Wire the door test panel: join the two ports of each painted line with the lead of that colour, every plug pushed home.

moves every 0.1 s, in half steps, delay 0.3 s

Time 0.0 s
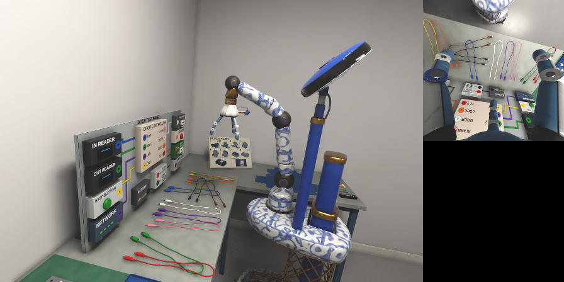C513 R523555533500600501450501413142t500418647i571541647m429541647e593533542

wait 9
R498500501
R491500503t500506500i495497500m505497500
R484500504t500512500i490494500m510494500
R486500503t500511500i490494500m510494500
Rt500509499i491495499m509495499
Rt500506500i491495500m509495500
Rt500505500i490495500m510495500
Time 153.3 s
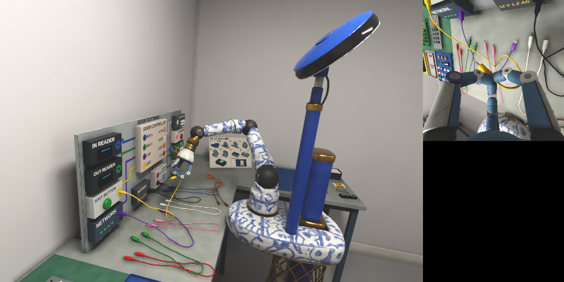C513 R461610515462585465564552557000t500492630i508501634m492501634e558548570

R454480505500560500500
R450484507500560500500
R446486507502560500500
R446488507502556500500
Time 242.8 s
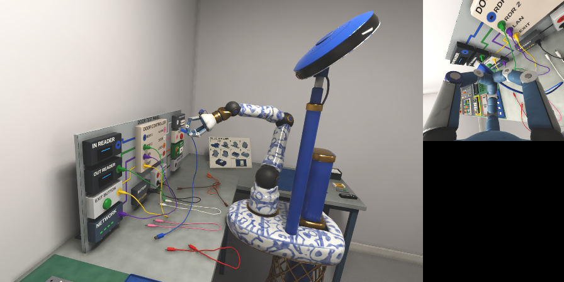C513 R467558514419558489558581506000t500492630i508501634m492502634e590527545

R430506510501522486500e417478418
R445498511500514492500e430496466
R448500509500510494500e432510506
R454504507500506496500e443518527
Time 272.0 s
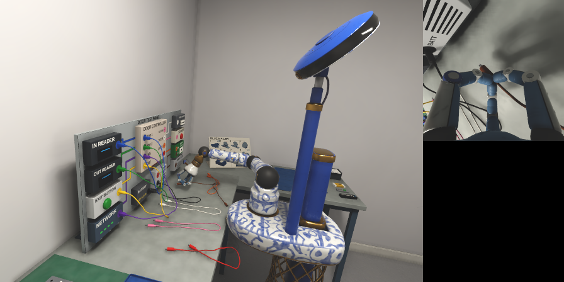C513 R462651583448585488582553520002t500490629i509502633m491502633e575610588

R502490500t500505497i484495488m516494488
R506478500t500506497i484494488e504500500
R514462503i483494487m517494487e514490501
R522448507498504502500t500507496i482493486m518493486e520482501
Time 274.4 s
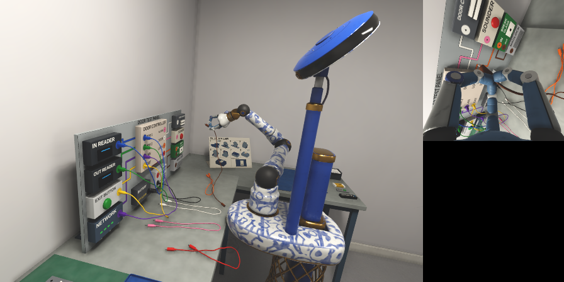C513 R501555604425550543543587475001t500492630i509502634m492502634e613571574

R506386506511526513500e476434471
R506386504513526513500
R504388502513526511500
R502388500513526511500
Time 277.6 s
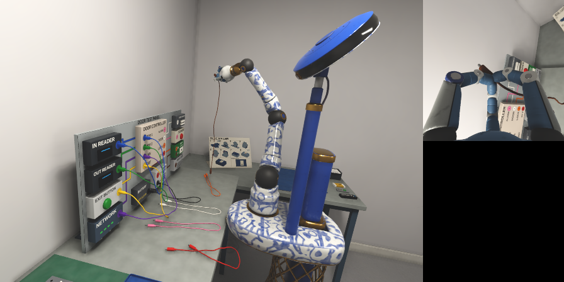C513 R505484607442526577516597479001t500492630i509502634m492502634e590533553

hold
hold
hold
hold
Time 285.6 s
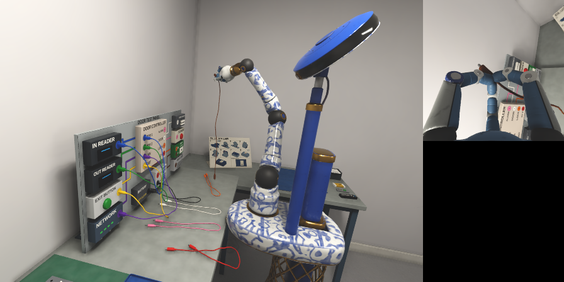C513 R505484607442526577516597479001t500492630i509502634m492502634e590533553

hold
hold
hold
hold
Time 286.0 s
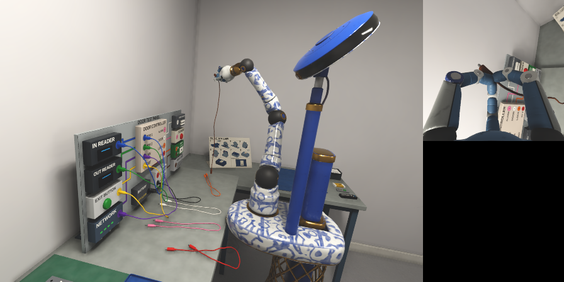C513 R505484607442526577516597479001t500492630i509502634m492502634e590533553

hold
hold
hold
hold
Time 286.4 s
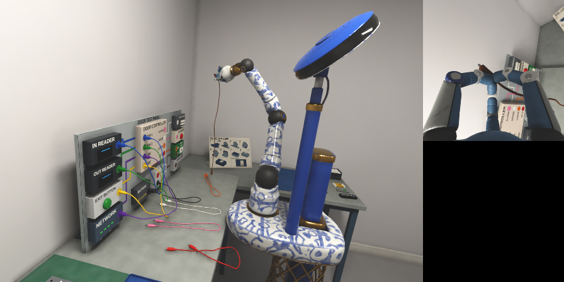C513 R505484607442526577516597479001t500492630i509502634m492502634e590533553

hold
hold
R492502500502498502500
R480506501504496504500
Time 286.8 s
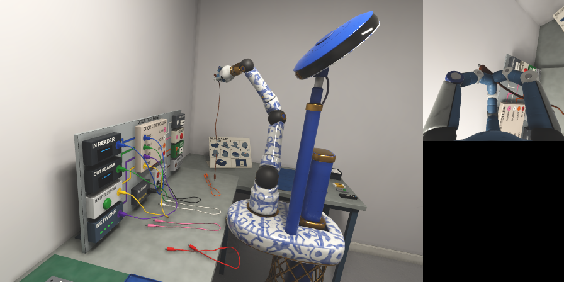C513 R505484607442526577516597479001t500492630i509502634m492502634e590533553

R460510502510492507500
R442512501515488513500
R426514504519484517500
R414514505521482519500
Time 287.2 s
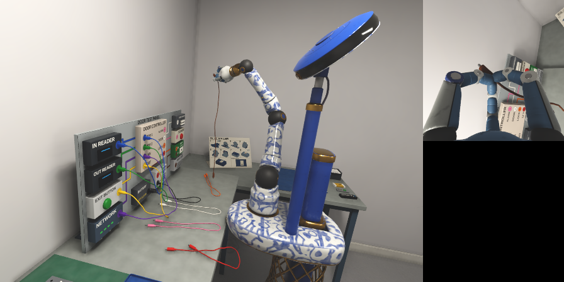C513 R502485607440523576514597482001t500492630i509502634m492502634e591534555

R410514503521480521500
R412514503521480521500
R418512503519482521500
R424514502517484521500
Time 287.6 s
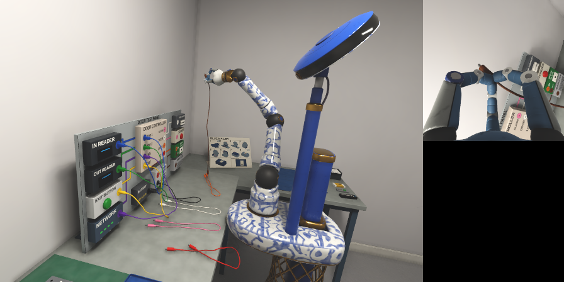C513 R485487608429504571503600497001t500492630i509502634m492502634e589541563

R440522499515484519500
R462532496513484517500
R499532490509488514500
R533530488506494508500
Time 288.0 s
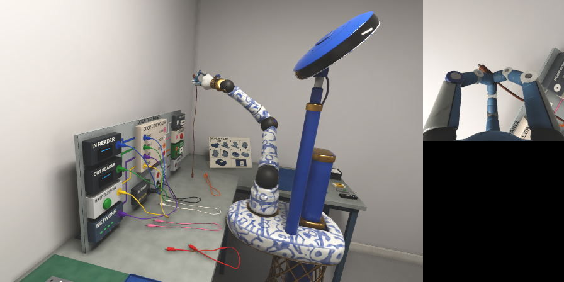C513 R468490608422484560487599510001t500492630i509502634m492502634e583548571

R553526487504496504500
R557524487
R557526487
R559528487
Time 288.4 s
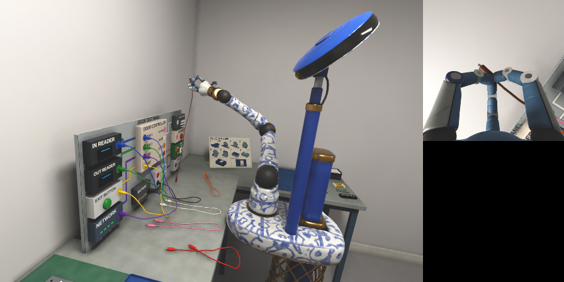C513 R470496605419474553478597515001t500492630i509502634m492502634e590557576

R563530487
R567532486e562536493
R571534482
R575536482
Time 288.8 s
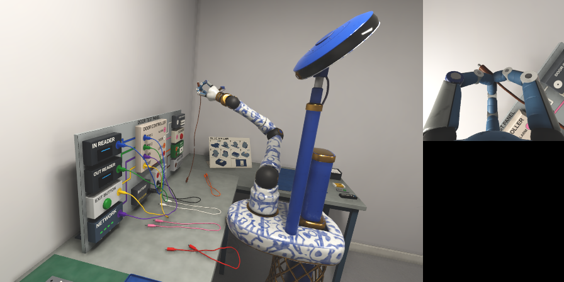C513 R482502602419473553478596515001t500492630i509502634m492502634e603564575

R581538482496498496500
R585540481494496492500
R591540479491496488500
R597544479489494483500e592526421
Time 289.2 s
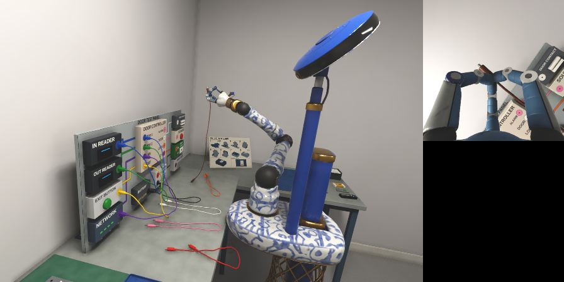C513 R498510599419474553478596515001t500492630i509502634m492502634e619573570

R601550476489492481500e582542423
R597560479489492481500e565560438
R575584486487490479500
R548606495487490477500
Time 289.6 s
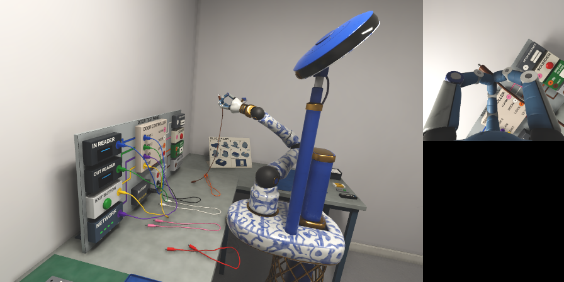C513 R518520594416485552487599508001t500492630i509502634m492502634e638580555

R518620507489490477500
R497622516489490477500
R479622525487492477500
R468618530489492477500
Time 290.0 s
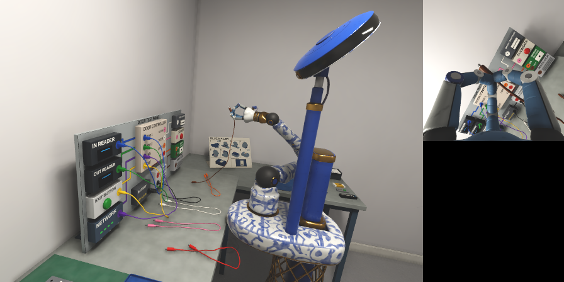C513 R533540592412502547502600499001t500492630i509502634m492502634e646597549

R458614534489492477500
R452610537489494477500e476512533
R446606539491494474500e470504542
R440604539491494474500e463496548
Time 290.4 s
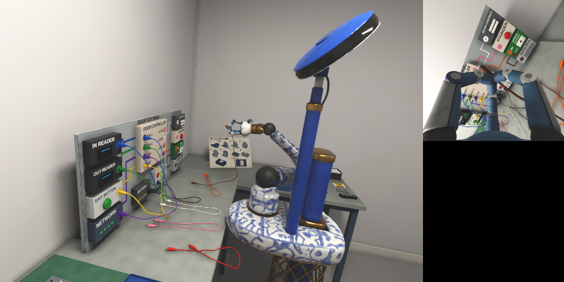C513 R528567597411520541518598492001t500492630i509502634m492502634e643606552

R434600542491494476500
R430596542491494476500
R428594542493494476500
R424592544493494476500e431490560
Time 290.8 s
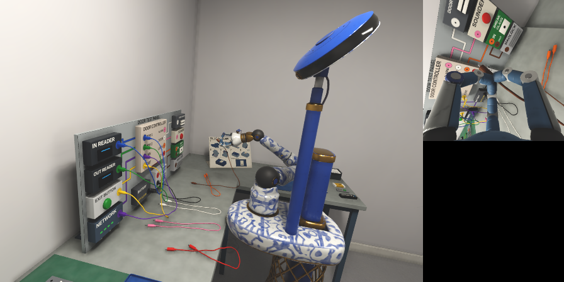C513 R516590606414538534535592486001t500492630i509502634m492502634e635607562

R422590544493494476500e419492561
R418586543493494476500e409486559
R414582543495494476500e405486553
R410580543495494476500e393488550
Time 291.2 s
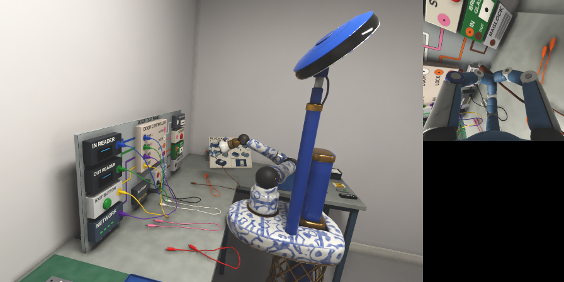C513 R500611615420554526551584483001t500492630i509502634m492502634e620605575

R406576541495494476500e378494545
R404568539497496478500
R406550533499498482500
R413532527499498488500
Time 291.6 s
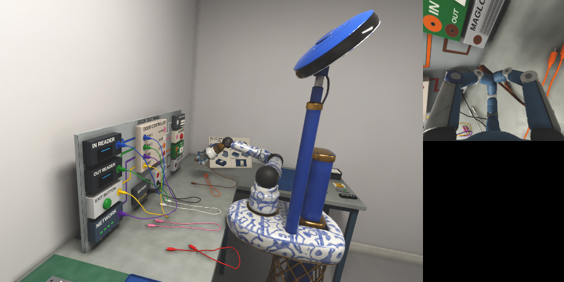C513 R482630624429569518566573482001t500492630i509502634m492502634e597603586

R435516518500500494500
R461504510
R482496507
hold
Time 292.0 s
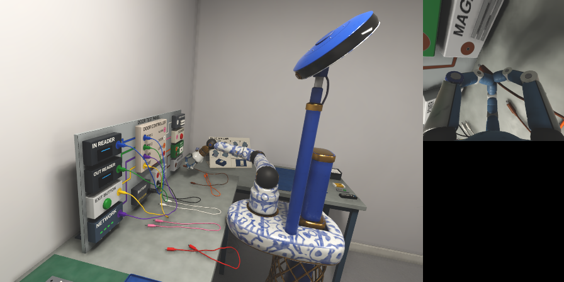C513 R463641630437577513575564483001t500492630i509502634m492502634e574602589

R498498502
hold
hold
hold
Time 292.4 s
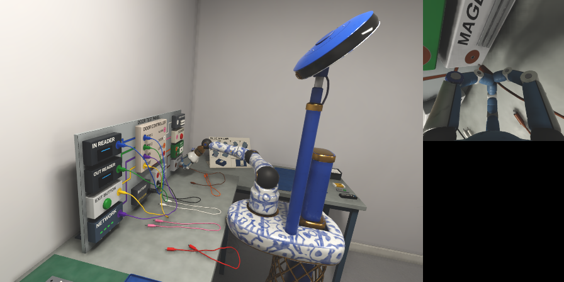C513 R459641631438577514575564482001t500492630i509502634m492502634e572602589

R496494504500500496500
R490490507500500492500
R486488507497502490500
R488490509497502490500
R490492507500502494500
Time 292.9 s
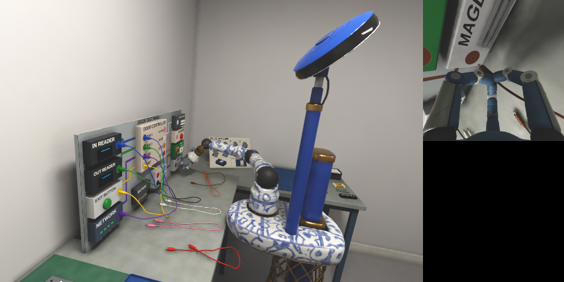C513 R458640632439578514576562482001t500492630i509502634m492502634e569600589

R490498501
R492502498
R492504498
R492506496
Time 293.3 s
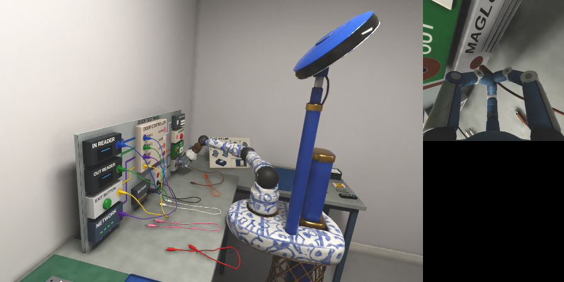C513 R456639633444582514579558481001t500492630i509502634m492502634e563597588

R492506496
R492502500
R492498504
R494496502i475489476m525489476
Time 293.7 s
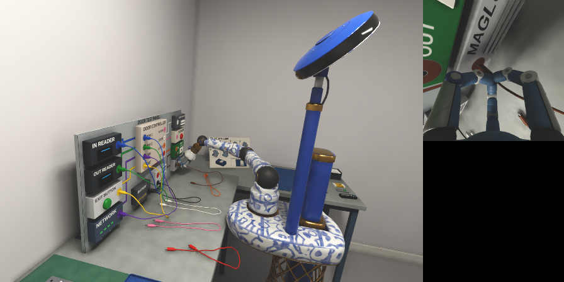C513 R454640633444581514579558481001t500492630i509502634m492502634e562598588

R494498500
hold
Rm525488476
hold
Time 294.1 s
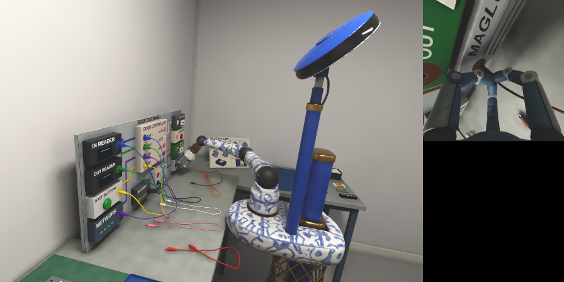C513 R454640633444582514579558480000t500493630i509502634m492502634e561597588

R490498503
R484496505
R480496505
R476496503
R474498505t500511491
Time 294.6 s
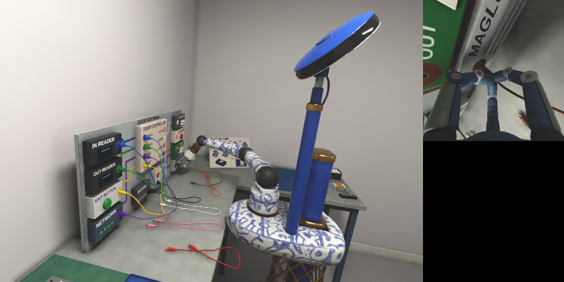C513 R453640634444582514579558480000t500493630i509502634m492502634e560597588

R472500506
R474504503t500510492
R476508501i474486475
R478506503
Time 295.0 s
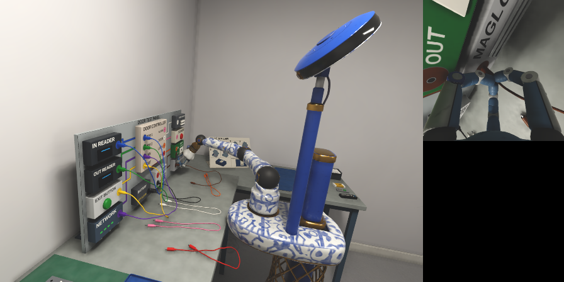C513 R452639634444582514579557480000t500495629i509504635m492505634e557597587

R480502505
R480500505
hold
hold
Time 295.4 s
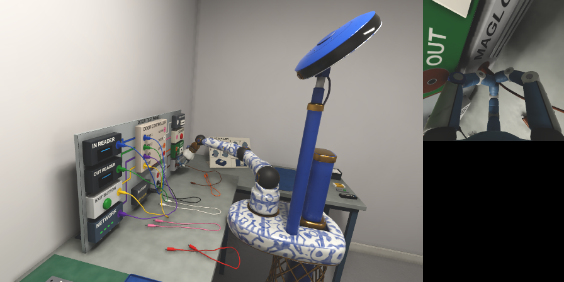C513 R452639634444582514579558480000t500496629i509504635m492506634e557597587

R490498501t500507493i476487478m523486479
R500496498500500500500t500498498i488494488m511492489
R504492498t500489502i502502496m497501497
R506484498t500486503i508506498m491505499
R512472495i508507498m490506499e514492501
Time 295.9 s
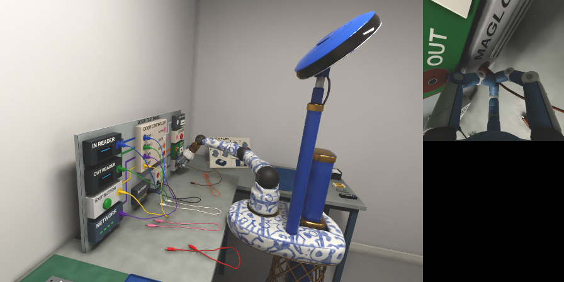C513 R452639634444582514579558481000t500495630i509504635m492505634e559597588

R524468493i507505500e526492503
R549466485500502498500i503502500m497502500e554486505
R573462472500504498500
R588466453498508498500
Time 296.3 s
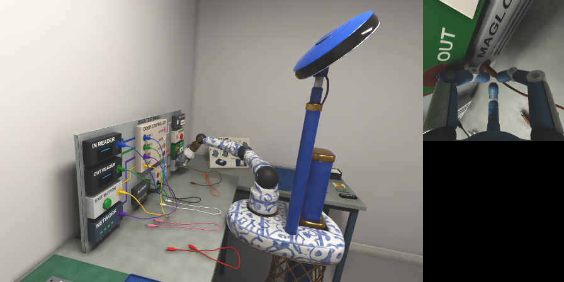C513 R454635633444582514579558480020t500482633i515509632m484509632e562595588

R591476439498510498500
R588492425498512496500e601482486
R579508416496514494500e587490483
R565536414496512494500
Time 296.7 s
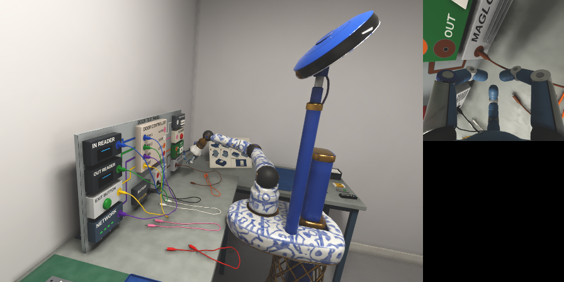C513 R470628626446582517579557477024t500480633i517510632m483510632e583590588

R552560421496512496500
R531576442496510496500
R514580465496508496500e508530500
R501562484e494534504
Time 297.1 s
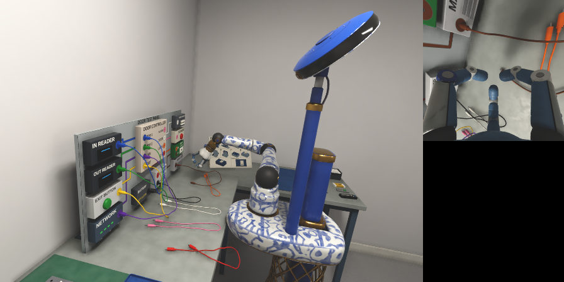C513 R484631610449583521578555470024t500480633i517510632m483510632e596588585

R496536496
R496518500
hold
hold
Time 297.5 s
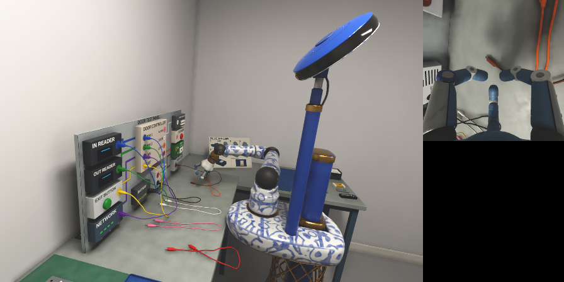C513 R488646602452585523576553464024t500480633i517510632m483510632e600594585

hold
hold
R492510502
R484522505
R478536509500498498500
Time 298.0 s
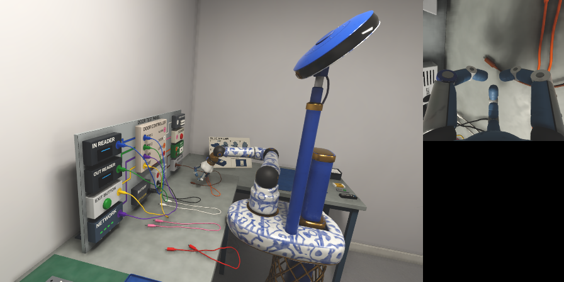C513 R488648602452585523577553464024t500480633i517510632m483510632e599595585

R476542509
R480538507502498500500
R488530505
R496522502e498522500
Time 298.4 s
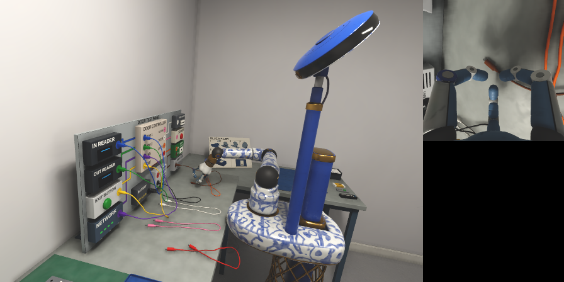C513 R484654603452585522577552464024t500480633i517510632m483510632e595598586

R498514500
R500506500
Ri499500501m501500501
Rt500504500i498500501
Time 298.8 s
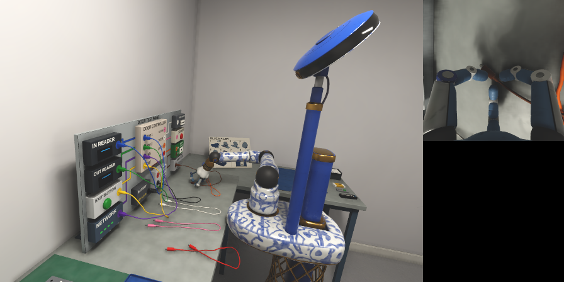C513 R482660604452585522577553465023t500480633i517510632m483510632e593602587

Rt500506500i496499501m504499501
Ri496499501m504499501
Rt500499499i496498500m504498500
Rt500498500i495498500m504497500
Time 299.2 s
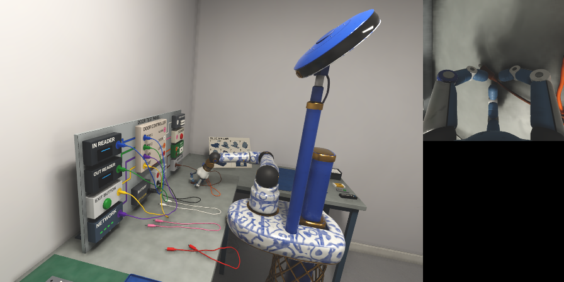C513 R482660604452585522577553465020t500483633i516508632m484509632e593602587

Ri495497500m504497500
Rm504498500
Ri495498500m505498500
Ri499500500m505498500
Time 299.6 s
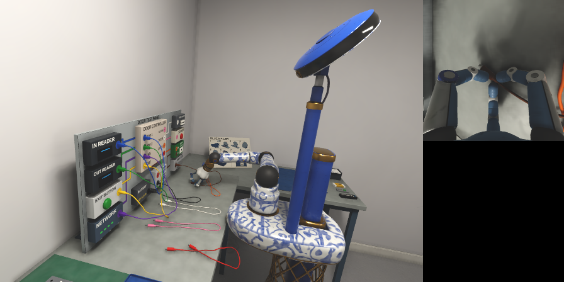C513 R482660604452585522577553465013t500482632i511506633m488506633e593602587

Ri498500499m501500499
Rt500504498i494497496m505498496
R498498500t500505498
R500494500
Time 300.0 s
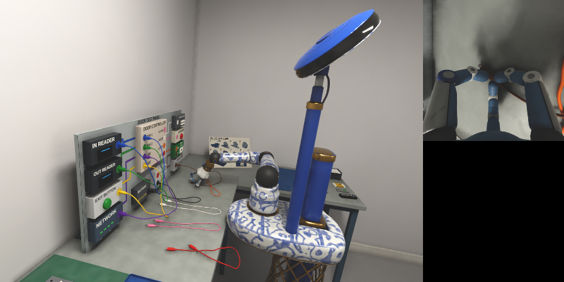C513 R482660604452585522577553465010t500482632i510505633m491504633e593602587

R500486500
R500480500t500502500i493497496m506497496
R500474500t500502499i492497495m507497495
R500472500t500503499m508497495
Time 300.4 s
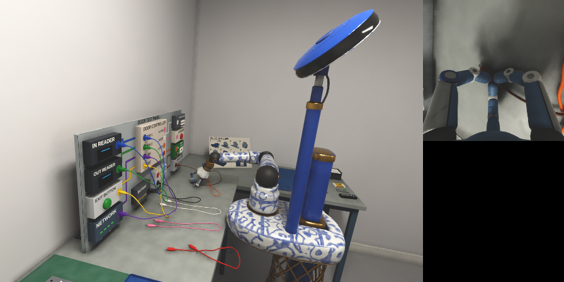C513 R482659604452585522577553465006t500486630i509504633m491504632e593601587

R500472500i491496494m509496494
R500476500t500503499i490496493m510496493
R500486500t500503500i489496493m511496493
Rt500503499i488496492m512496492
